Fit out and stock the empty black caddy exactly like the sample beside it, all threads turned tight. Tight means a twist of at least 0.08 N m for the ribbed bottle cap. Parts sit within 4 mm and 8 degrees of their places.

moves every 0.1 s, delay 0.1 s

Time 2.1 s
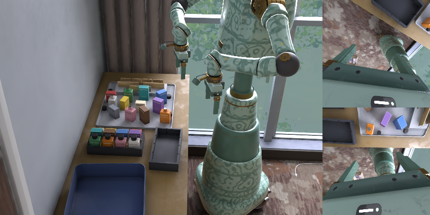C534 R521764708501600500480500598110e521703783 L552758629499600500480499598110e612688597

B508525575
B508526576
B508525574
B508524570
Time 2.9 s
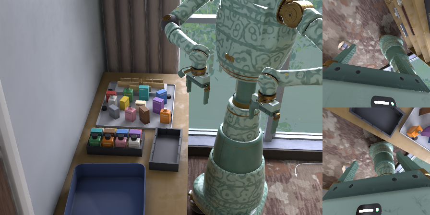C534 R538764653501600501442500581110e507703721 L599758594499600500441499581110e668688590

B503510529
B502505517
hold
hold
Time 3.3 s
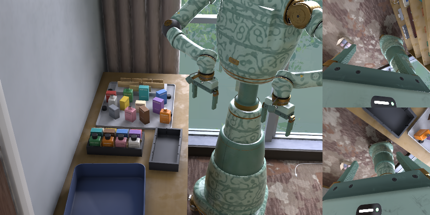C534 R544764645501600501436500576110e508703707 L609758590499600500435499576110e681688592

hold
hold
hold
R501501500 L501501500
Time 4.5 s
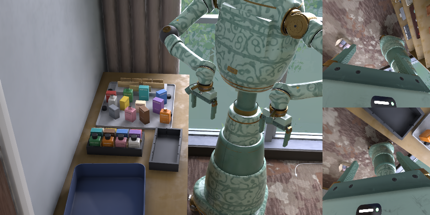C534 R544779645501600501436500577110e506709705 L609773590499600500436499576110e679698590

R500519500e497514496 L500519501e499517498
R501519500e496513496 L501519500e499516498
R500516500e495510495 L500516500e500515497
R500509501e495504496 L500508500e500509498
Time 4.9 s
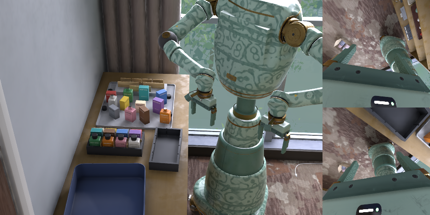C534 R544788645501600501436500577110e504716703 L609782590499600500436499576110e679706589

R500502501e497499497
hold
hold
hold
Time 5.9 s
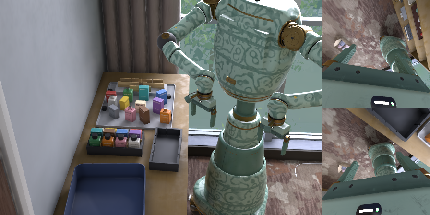C534 R544789645501600501436500577110e503717702 L609783591499600500436499576110e679708588

Re496503498 Le501503498
R500499501e495505498 Le501504498
Re495506498 L500499500e501505498
Re495505497 Le502506498
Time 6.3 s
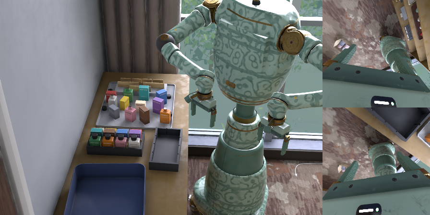C534 R544789645501600501436500577110e500719701 L609783591499600500436499576110e680710587

Re495506497 Le502507498
Re495506497 Le501507498
Re495506496 Le501506498
Re495506496 Le501506499
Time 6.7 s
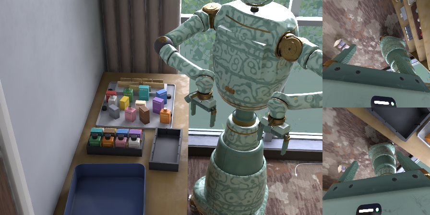C534 R544789645501600501436500577110e498722700 L609783591499600500436499577110e680713587

Re495506496 Le501507499
Re495505496 Le501507499
Re495505496 Le501507500
Re495505496 Le501507500
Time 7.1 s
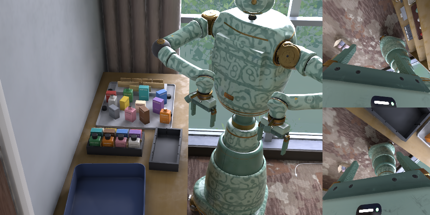C534 R544789645501600501436500577110e495724698 L609783591499600500436499577110e681716586

R501500501e495506496 L500500500e501507500
Re495506496 Le501507500
Re495506496 L500500500e501508501
Re496505496 Le501508501
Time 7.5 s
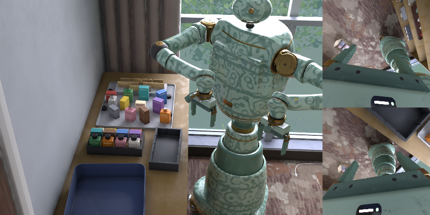C534 R544789645501600501436500577110e493727696 L609783591499600500436499577110e681719587

Re496505496 Le500507501
Re497505497 L500500500e500506501
Re497504497 L500501500e500505501
R500501500 Le500503501
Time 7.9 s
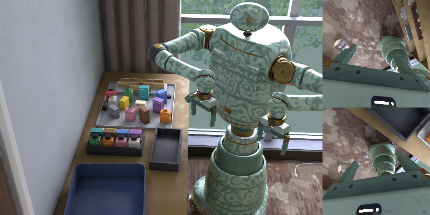C534 R544789645501600501436500577110e492728695 L609783591499600500436499577110e681721587

Re499503498 L500501501e500503501
Le499502500
R501501501
hold
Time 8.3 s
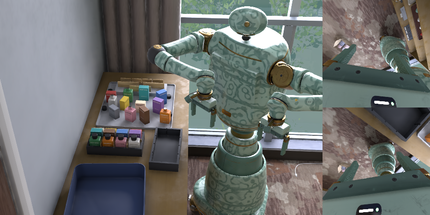C534 R543789645501600501436500577110e491729695 L609783591499600500436499577110e681722588

hold
hold
R493501509500500500460
R484503520500501500460
R474505531500503500460
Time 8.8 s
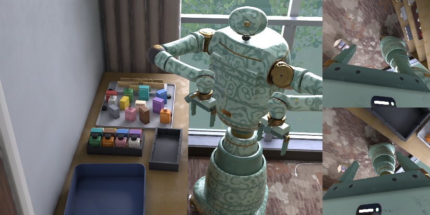C534 R543789646500600501436500577093e490729696 L609783590499600500436499577110e681722588

R468506538500504500460e476506544
R465507542500506500469e476508553
R465507543501508500500e481506555
R464507544501509501500e485505559
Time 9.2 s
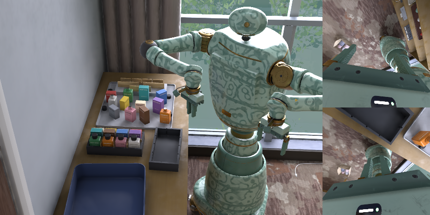C534 R530792662501600500441501581022e480732715 L609783591499600500436499577110e681722588

R464507544501509501500
R464507544501509500500
R465507544500509500500
R467507545501508501500
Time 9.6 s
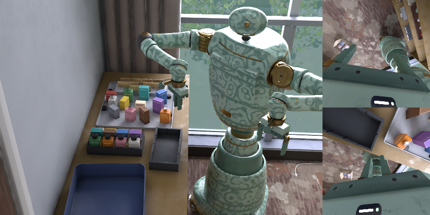C534 R515795681501600500452500588022e476734742 L609783591499600500436499577110e681722588

R468507546501508501500
R469507547501509500500
R470507548501509500500
R472507549501509501500
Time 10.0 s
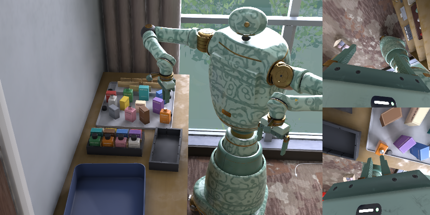C534 R501798701501600500464500593022e483735771 L609783591499600500436499577110e681722588

R473507551501509501500
R474507551501509501500
R475507552501509501500
R478506551500508500500
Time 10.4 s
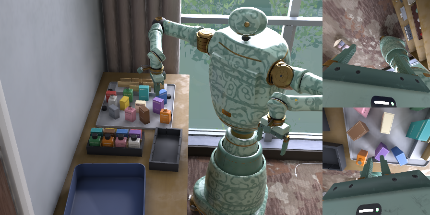C534 R490801723500600500477500597022e498735794 L609783591499600500436499577110e681722588

R480506551500508500500
R482507553501509501500
R483507553501509500500e534499521
R484506553501509500500
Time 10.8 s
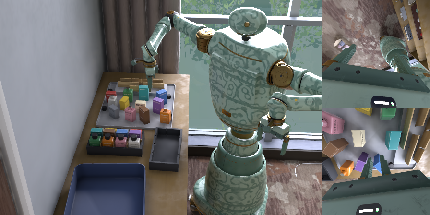C534 R480804749500600500491500600022e518732810 L609783591499600500436499577110e681722588

R484506553500509500500
R484507553500508500500
R484507553501507501500e520502508
R485506551501505501500e516505506
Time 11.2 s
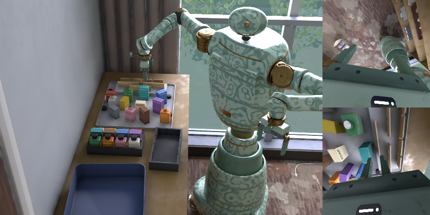C534 R473807772501600500504500600022e529732814 L609783591499600500436499577110e681722588

R486507548500503500500e511504504
R490511534e503504501
R494514519e500504500
R497509507e497502499
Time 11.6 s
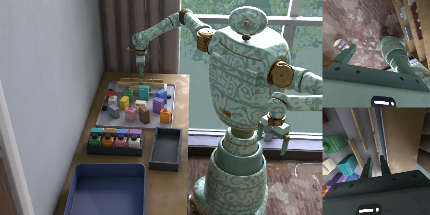C534 R469812790501600500508500600022e532734815 L609783591499600500436499577110e681722587

R499502501501500501500e500500500
Re501501500
hold
hold
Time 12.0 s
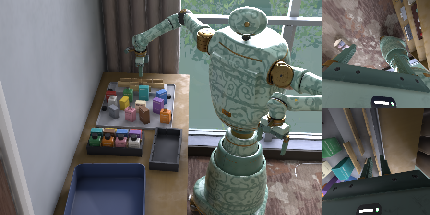C534 R468813791500600501508500600022e532734815 L609783591499600500436499577110e681722588

R501508498
R502517497
R501521497
R501521498
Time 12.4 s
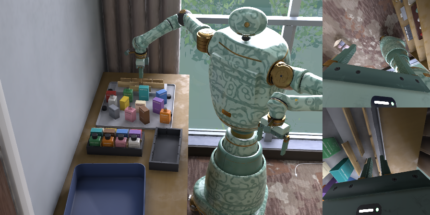C534 R469817791500600501508499600022e531734815 L609783591499600500436499577110e681722588

R500520499
R500516500e495507498
R500509500500500500500e498506499
Re500501500
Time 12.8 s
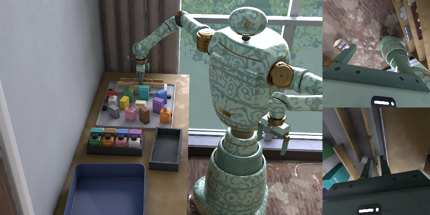C534 R469826790500600501508499600022e527736814 L609783591499600500436499577110e681722588

hold
R500499500500500500478
hold
hold
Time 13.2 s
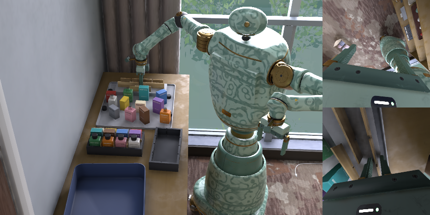C534 R469826790500600501508499600003e527736814 L609783591499600500436499577110e681722588

hold
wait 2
R501498500
R501491500
R500482500
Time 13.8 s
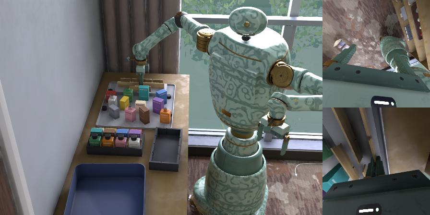C534 R469826790500600501508499600003e528736814 L609783591499600500436499577110e681722588

R500475500
R501470500
R501461499e512494504
R501454496e510493503
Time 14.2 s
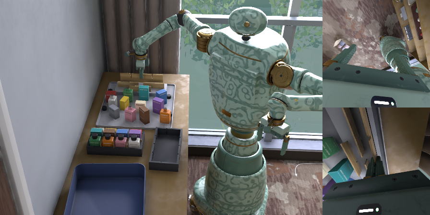C534 R469814790500600501508499600003e532733815 L609783591499600500436499577110e681722587

R504460483e503491501
R507472469e496491499
R510486456500496499500e488495496
R512497449500491499500e482499494
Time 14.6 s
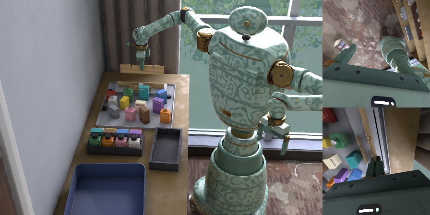C534 R471798780500600501507499600003e531730815 L609783591499600500436499577110e681722587

R511500447499486500500e477501491
R511500448499483500500e474502489
R512500450499482500500e472503487
R511500450500481500500e469504485
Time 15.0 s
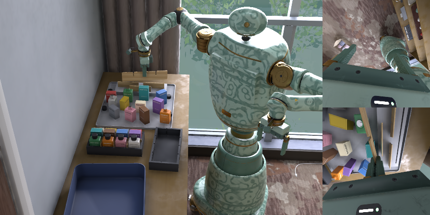C534 R475798760500600501489499599003e523730812 L609783591499600500436500577110e681722588

R511500450500481499500e464505478
R511500450500481499500e464506475
R511500450499481500500
R512499450499481500500
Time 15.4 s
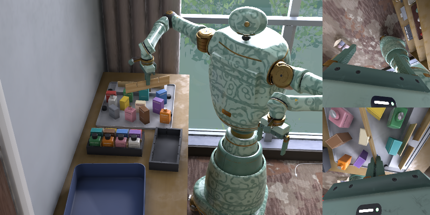C534 R479799738500600501461499592003e508732803 L609783591499600500436499577110e681722587

R512499450500481500500
R512500450500481500500
R511500451499481500500e470505456
R511499451499481500500
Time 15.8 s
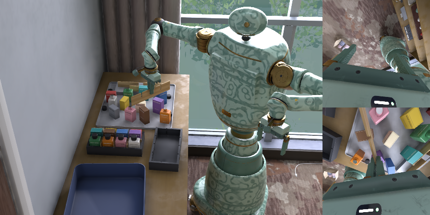C534 R484799716500600501436499577003e492736787 L609783591499600500436500577110e681722588

R511499451500481500500
R512500450500481500500
R512500450499481500500
R512499451499482500500
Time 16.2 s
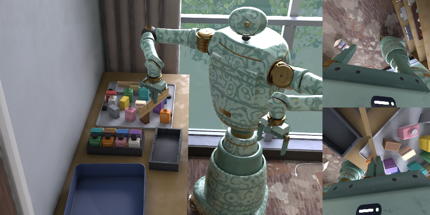C534 R489799694500600502416499555003e481738765 L609783591499600500436500577110e681722587

R511499452499482500500
R511499451499482500500
R512499450500482500500
R512500449500484500500
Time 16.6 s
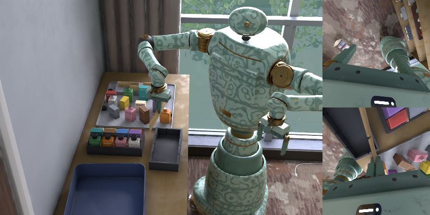C534 R493799672500600501404500529003e477740742 L609783591499600500436500577110e681722587

R511502449499490500500
R510507452499495500500
R508520465
R504532480
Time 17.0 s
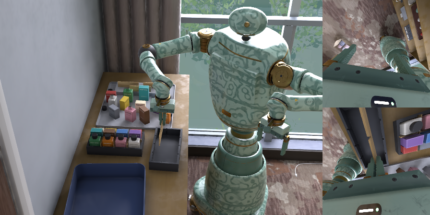C534 R498800650501600502401500512003e480742719 L609783591499600500436500577110e681722587

R501533492
R499527499
R498515501
hold
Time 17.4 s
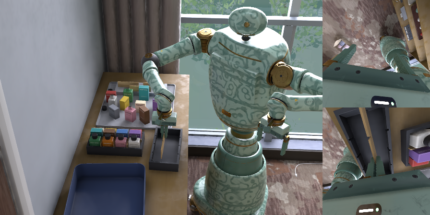C534 R499813644500600501401500512003e483750714 L609783591499600500436499577110e681722588

hold
hold
R500500501
hold
hold
R500499501
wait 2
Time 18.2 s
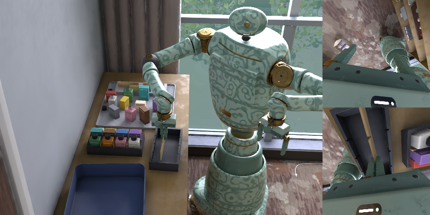C534 R499815645500600501401500513003e483751714 L609783591499600500436499577110e681722588

hold
R501501499498500500500
R501502498496500500500
R501503499497500500500
R500503500
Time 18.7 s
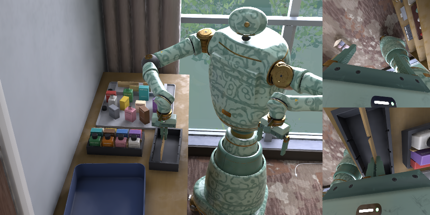C534 R499815644500600498401501512003e483753715 L609783591499600500436499577110e681722588

R500503500
R500503500
R501502502
R501501503
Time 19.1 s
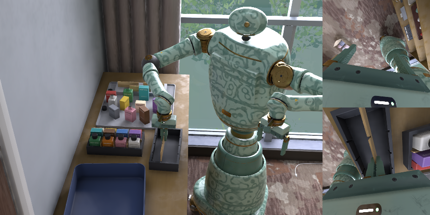C534 R499817644500600497401501512003e483753715 L609783591499600500436499577110e681722588

hold
R500502502502500500500
R500503501503500500500
hold
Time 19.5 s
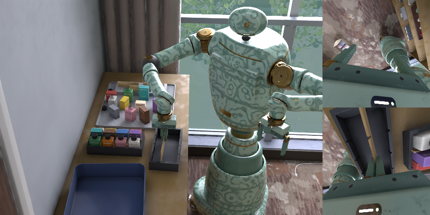C534 R499817644500600498401500512003e483753715 L609783590499600500436499577110e681722588

R500501501501500500500
hold
hold
hold
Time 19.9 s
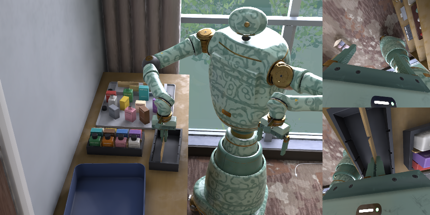C534 R499818644500600500401500513003e484753714 L609783590499600500436499577110e681722588

R500500500
hold
R500501500
R500503500
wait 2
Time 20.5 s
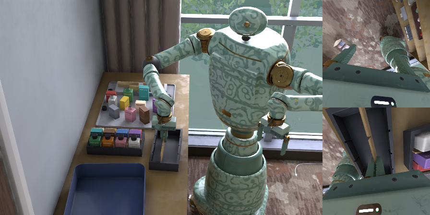C534 R499819644500600500401500513003e484754714 L609783591499600500436499577110e681722588

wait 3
R501499500
hold
R500499500
hold
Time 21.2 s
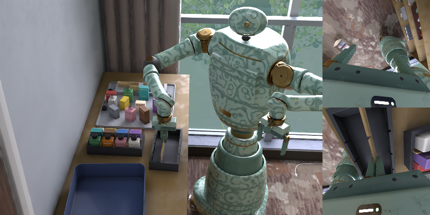C534 R499819644500600500401500513003e484754714 L609783591499600500436499577110e681722588

R500499500
hold
R500503500
R500507500
R500511500
R500512500
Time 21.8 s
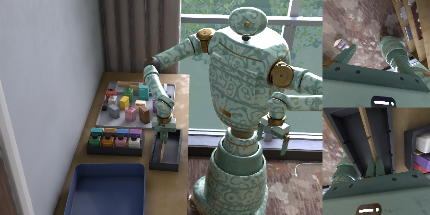C534 R499821644500600500401500512003e484755714 L609783591499600500436499577110e681722588

R501512500
R500511500
R500508500
R500505500
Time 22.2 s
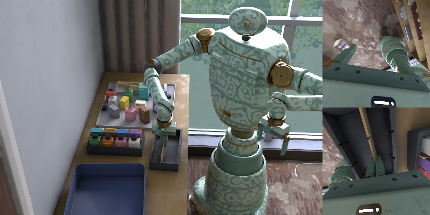C534 R499827644500600500401500513003e486758713 L609783591499600500436499577110e681722588

R500503500
hold
hold
R500500500
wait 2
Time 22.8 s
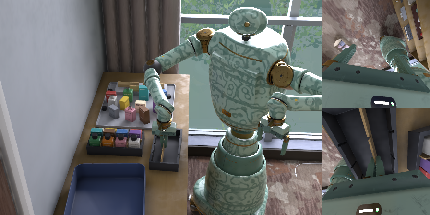C534 R499827644500600500401500512003e486759713 L609783591499600500436499577110e681722587

hold
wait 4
R500500500500500500510
hold
hold
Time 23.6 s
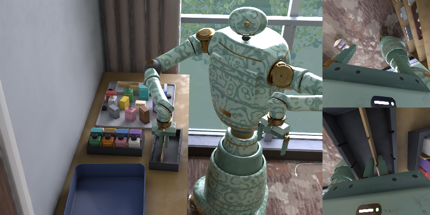C534 R499827644500600500401500512013e486759713 L609783591499600500436499577110e681722588

hold
R501497501
R501489501
R500479501
R499468502
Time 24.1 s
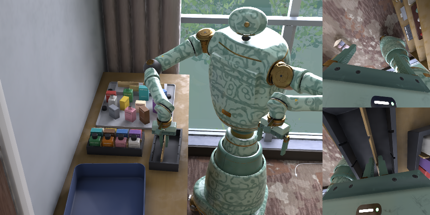C534 R499825644500600500401500512013e485757714 L609783591499600500436499577110e681722588

R498463508
R494468522
R490479537500498500508
R487490546501492500500
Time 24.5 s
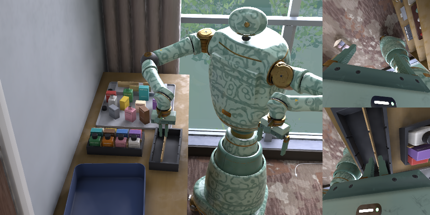C534 R498811648500600500401500512013e481749718 L609783590499600500436499577110e681722588

R486498549501487500500
R487500547501484499500
R488500544501482499500
R488501543501481500500
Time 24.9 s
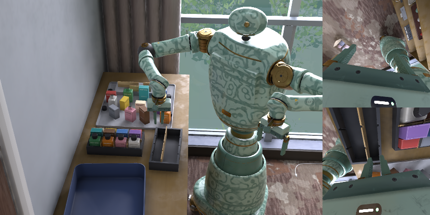C534 R492808671500600500400500492021e478747744 L609783591499600500436499577110e681722588

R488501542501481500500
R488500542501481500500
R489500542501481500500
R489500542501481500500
